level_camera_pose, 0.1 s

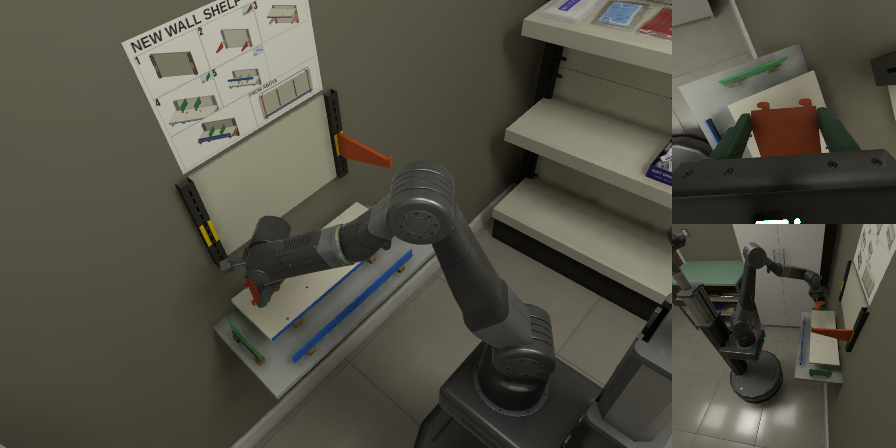R -312 910 682, -39 91 11, -43 -29 86, 75. Base. Camera 1858, -9 72 69, 99 13 0
R422727420461591511457471586075 B500500500

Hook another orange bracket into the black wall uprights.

R423724419466590527465462585065
